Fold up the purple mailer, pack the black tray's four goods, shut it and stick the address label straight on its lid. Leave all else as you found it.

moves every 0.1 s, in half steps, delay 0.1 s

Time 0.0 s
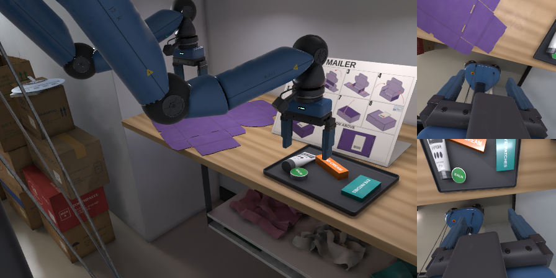C525 R546600434500600500571500430094e471550406 L476580513500600500571500430094e405544486

hold
R482500521501484498500 L488508503501516498500
R458502556502460491500 L473524507504540493500
R438500575503448489500 L459532510506554490500
R428498575503444489500 L455530511508556490500
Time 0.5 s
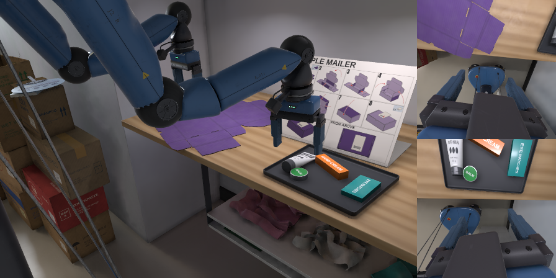C525 R538600444505600502586497449094e464552407 L472585514504600502551499414094e398548484

R426496569505442488500 L455526509510556489500
R425496564505444488500 L456524507510558491500
R423496558503444489500 L458522504513558493500
R422494552503444489500 L457518502515556494500
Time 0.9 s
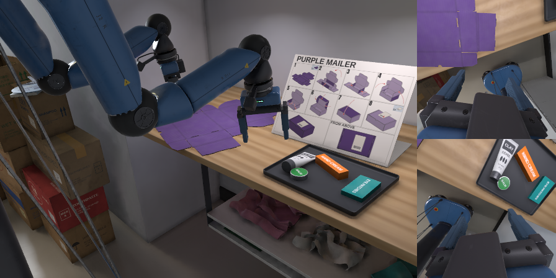C525 R523600457511599507598490486094e455555406 L463589516513599505514504401094e388553481

R419492547505444488500 L455514503515556494500
R416488543505444488500 L453512501516556496500
R415484539505444488500 L452508499517554496500
R413484531505444488500 L452506499519554495500
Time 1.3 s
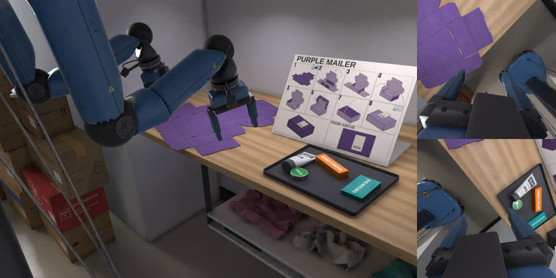C525 R505597468515597516594480528094e445557401 L453593516520597510472516405094e374556476

R412482526505444486500 L454502497520556497500
R413480521505444486500 L454498497522554499500
R437484513504458491500 L467498498518538500500
R474494504 L487500499508516500500
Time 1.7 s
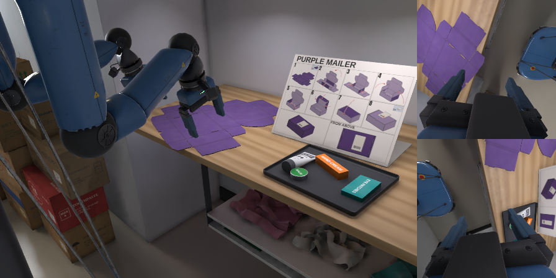C525 R486593473517595526571470563094e437558392 L442593516527595516438530428094e361558469

hold
L502502501
hold
hold
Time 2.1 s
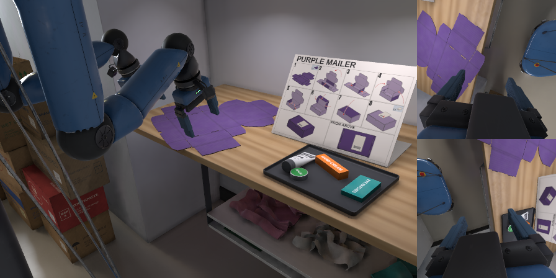C525 R484593473516595527569469565094e436558390 L442593516528595516435531431094e358558467

L498498499
B501505498
B504512494
B507520489
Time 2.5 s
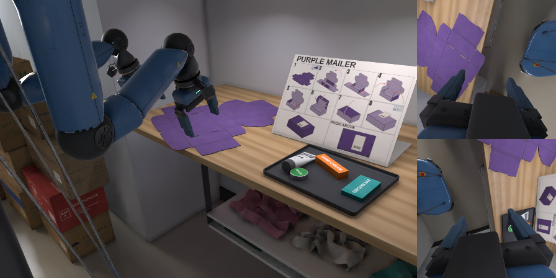C525 R484593473516595528570469565094e435558391 L442593516528595517435531431094e358558468

R498500509 B509527486
L498502509498502500500 B511535483
B514541479
B516547476
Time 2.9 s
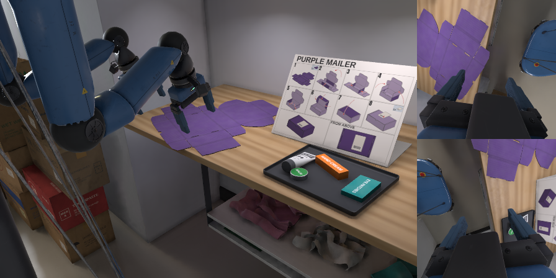C525 R480593482517595527573469562094e429558400 L440593526528595515431531435094e355558480

B518552474
B519556471
B521559469
B522563468
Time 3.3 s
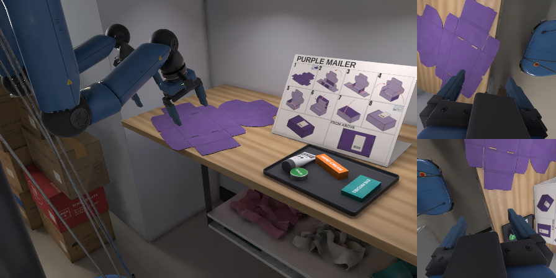C525 R474593498520595525578469554094e414558424 L438593547530595512425531442094e349558512

B523564467
B522565467
B522565467
B522563467
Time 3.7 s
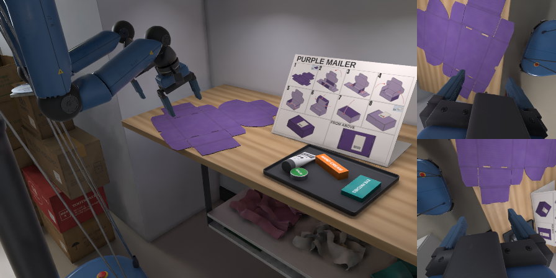C525 R469593517522595523583469546094e401558449 L438593569531595508419531450094e346558543

B522561468
B520558470
B519554472
B517550475
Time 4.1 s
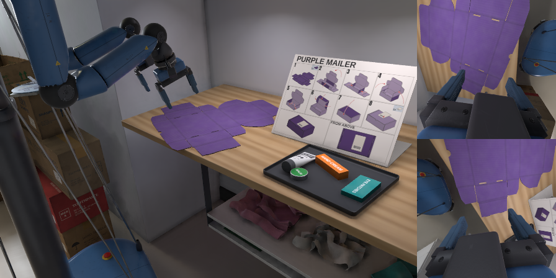C525 R466593532524595520587469539094e394558467 L441593586531595506415531457094e346558565

B515544477
B512538480
B510531484
B508524488
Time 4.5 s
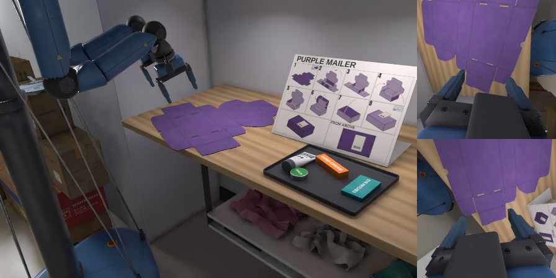C525 R465593545526595519590470532094e388558488 L443593601532595503412531463094e348558590

B506516492
B503509496
hold
hold
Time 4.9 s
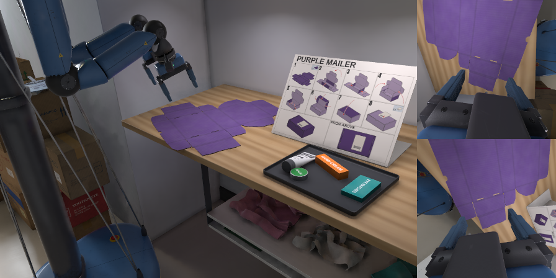C525 R465593549526595518590470531094e387558492 L444593605532595503412531464094e349558595

hold
hold
hold
hold
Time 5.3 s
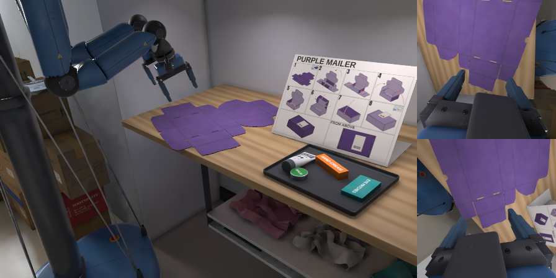C525 R465593547526595519590469531094e387558492 L444593604532595503412531464094e349558594

R500504502 L500504502
R500516500e500518500 L500516500e500518500
R500534498e500536500 L500532498e500536500
R500544498e500544500 L500544498e500544500
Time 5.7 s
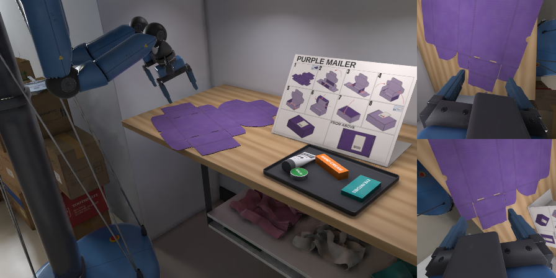C525 R465597548526595518590469531094e387561492 L444597604532595503412531464094e349561595

R500548500e498542499 L500550500e498542500
R500550500e498540499 L500550500e498540500
R500542500e500540500 L500540500e500540500
R500526500e502540501 L500526500e502540501
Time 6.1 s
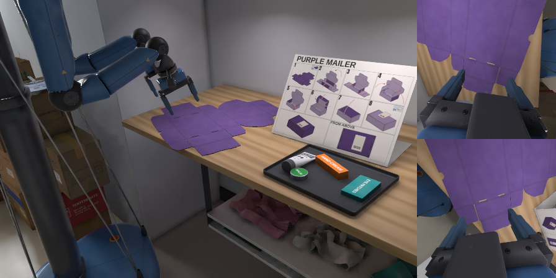C525 R465607548526595518590470531094e387568492 L444607604532595503412531464094e348568595

Re503524503 L500510500e504524501
R500500500
hold
hold
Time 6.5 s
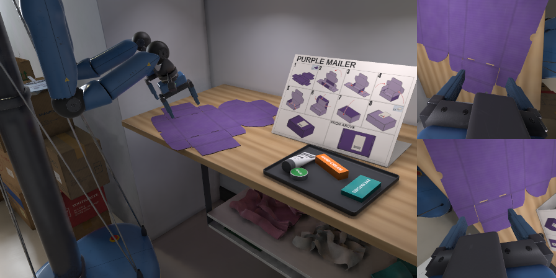C525 R465609548526595519590469531094e387574492 L444609604532595503412531464094e349574595

hold
R524528539501498512500 L484520477499500506460
R550556580504494526500 L470540454499500515460
R562564594505494530500 L469546448498500517460
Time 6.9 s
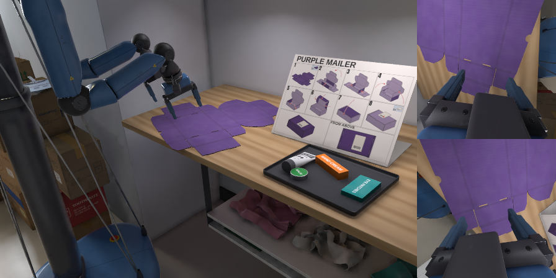C525 R470615557516597520592478532094e397573500 L440613599527596503410526464094e347574595

R559562591505494530500 L472544451498500517500
R550554580504494526500 L470540454497500515460
R544550570503494522500 L471534458497500513460
R534546556504496517500 L471534458497500513460
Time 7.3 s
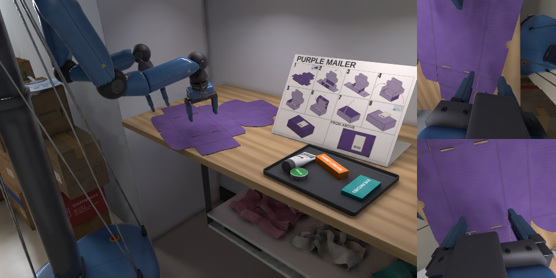C525 R481627573497597523593494536094e415568512 L435621590517599502408516464054e346574595

R520542532502498510500 L468538452497500515460
R507540513 L467542448498500517460
R501542504 L468544446498498517460
R500536500502500500500 L473536455497498513500
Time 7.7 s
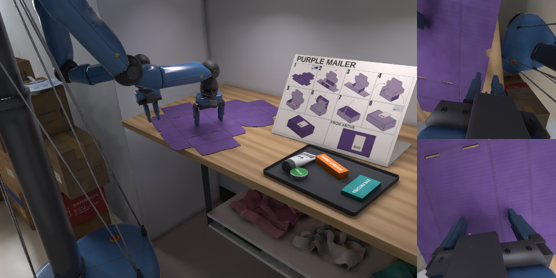C525 R485637579490597523593500537094e427561520 L428630579505600501407505463018e347574596

R500524498 L486518477498500507500
hold
hold
hold
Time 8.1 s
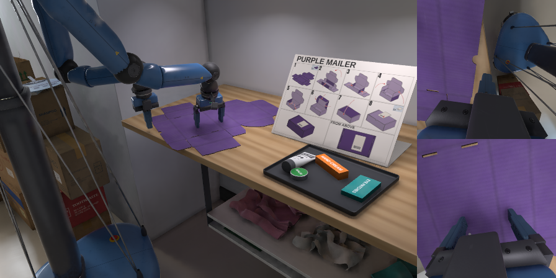C525 R485637579490597524593500537094e428560521 L425634574500600500407500463000e348574595

hold
hold
hold
hold
L507502502
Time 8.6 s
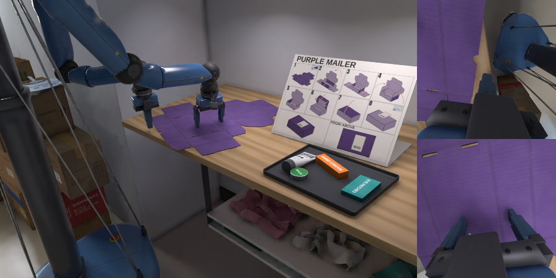C525 R485637579490597524593500537094e428560521 L425634574500600500407500463000e348574595

L509502502
hold
hold
hold
L507512504
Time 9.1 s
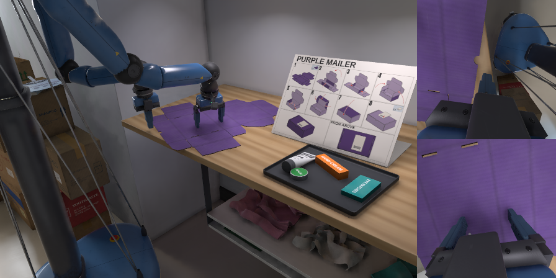C525 R485637579490597524593500537094e428560521 L426634574500600500407500463000e349574595

L508524506
L507528504
L509524504
L516514506
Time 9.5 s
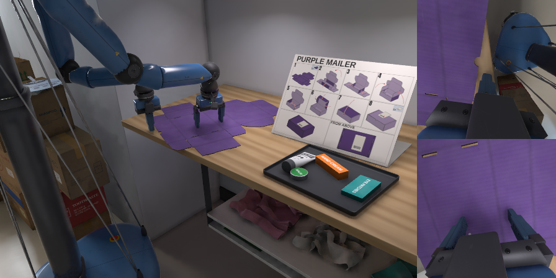C525 R485637579490597524593500537094e428561521 L426638575500600500407500463000e350574595

L520508507
L525508508
L525506510
L520500507
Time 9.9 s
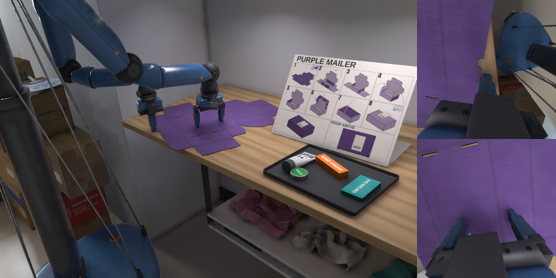C525 R485637579490597524593500537094e428560521 L428639576500600500407500463000e352574595

L516492506
L515482504
L515476503501500496500
L515472503503500489500
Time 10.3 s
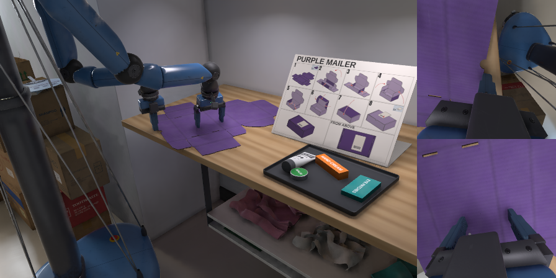C525 R486637579491597524593500536094e428560521 L430637577499600500407499463000e353574594

L517470504506500482500
L522468505510500473500
L524468506512500466500
L527472508511500462500
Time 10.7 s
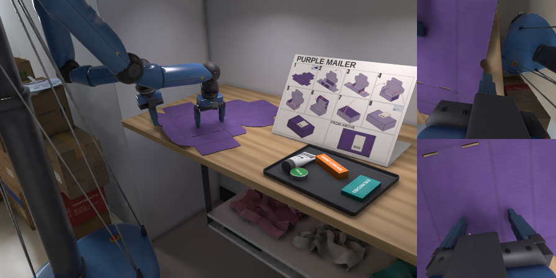C525 R486637579491597524593500536093e428560521 L431631578510599505408511463000e349574595

L527480508509500461500
L531486509505498460500
L538490511501498461500
L552492518493498465500
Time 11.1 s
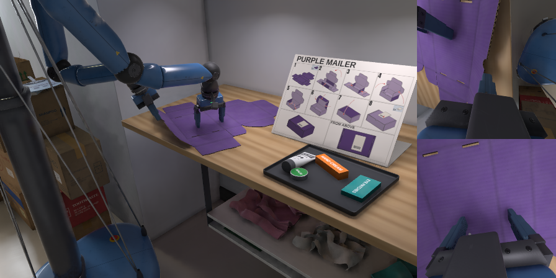C525 R486637579491597524593500537093e429560522 L436626579540591511416542464000e337572600

L567496523487498472500
L577512529482500484500
L579532530477500497500
L572534526483500506500
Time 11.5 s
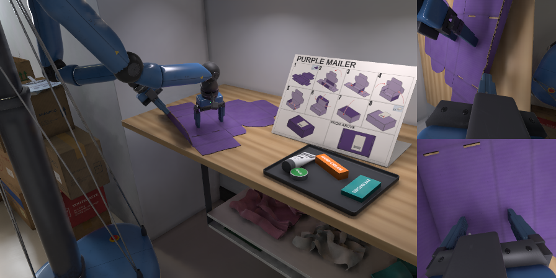C525 R485637579491597524593500537093e429560522 L446624583555583504425552460000e337572598

L552528520490502511500
L528520512494502508500
L505504503
L473484490504500501500
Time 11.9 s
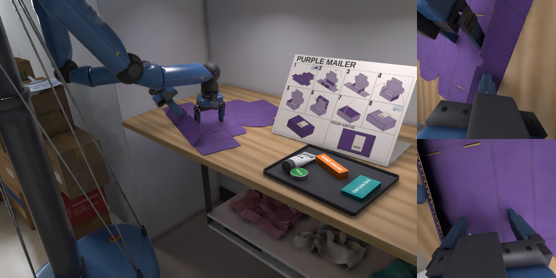C525 R485637579490597524593500537093e428560521 L456629587550586495421543456000e347574595

L443474479508500506500
L423486471512502516500
L421502478517502520500
L430514517516502517500
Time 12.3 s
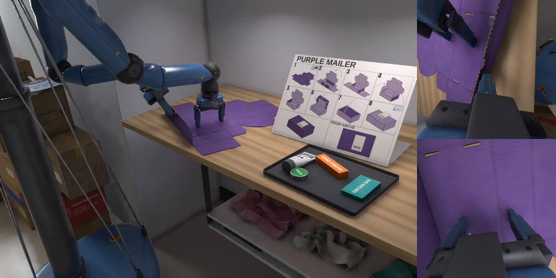C525 R485637579490597524593500537093e428560521 L445625582546589500419542459000e340573597

L444522559511502512500
L452524582508500508500
L458522590510500506500
L459524592510500506500
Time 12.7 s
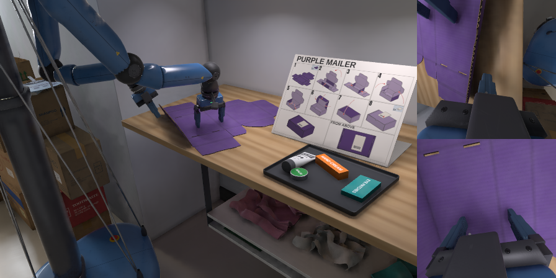C525 R485637579490597524593500537093e428560521 L430630595537593509415537464000e329571596

L463522583509500504500
L477514551
L494504518
hold
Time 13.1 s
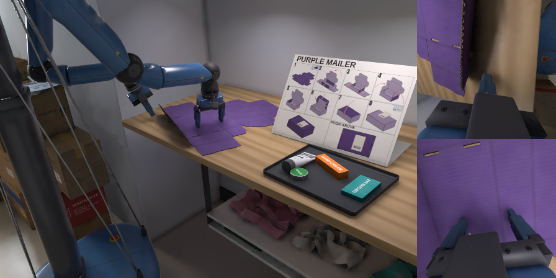C525 R485637579490597524593500537093e428560521 L423633609535593513414537466000e324570591

hold
hold
hold
L528510514505500488500
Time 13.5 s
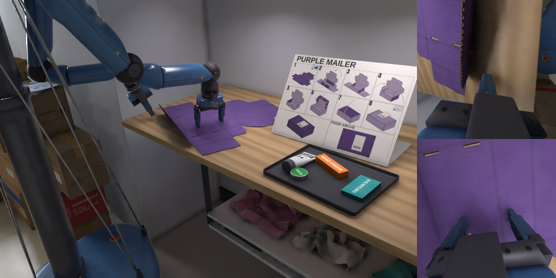C525 R485637579490597524593500537093e428560521 L423633609535593513414537466000e324570592

L552516527509502479500
L562510536505502486500
L567498537501500496500
L572486524
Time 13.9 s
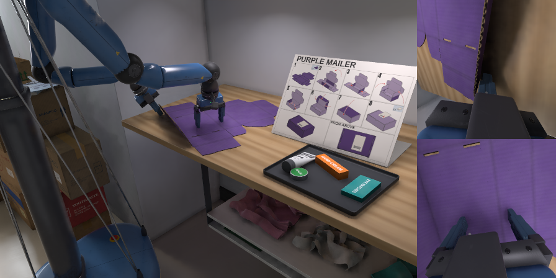C525 R485637579490597524593500537093e428560521 L434635615544588517418547468000e329571591

L573478503
L569478481497500505500
L562482460494500510500
L548492445486500512500
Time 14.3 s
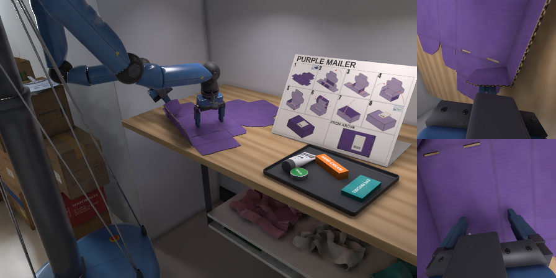C525 R485637579490597524593500537093e428560521 L450630612541590515416544467000e347574594

L533500434478500511500
L514508431482502511500
L497516437492502508500
L485518448498500507500
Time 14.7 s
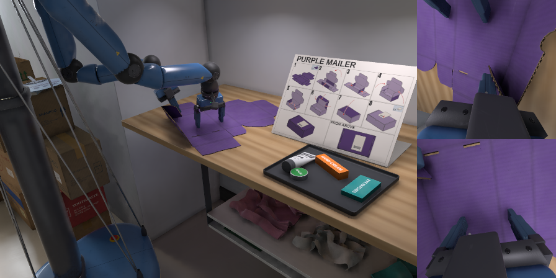C525 R485637579490597524593500537093e428560521 L453631597534594504413534463000e353574595

L481518463497500505500
L489512480
L500504500
L519490537500500502500
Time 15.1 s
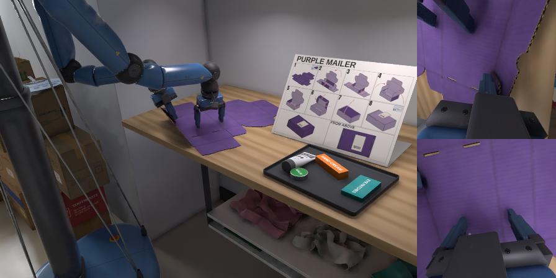C525 R485637579490597524593500537093e428560521 L450633592533594504413532463000e352574595

L530478571502500501500
L514482591509500504500
L493494596514500509500
L499502591509500512500
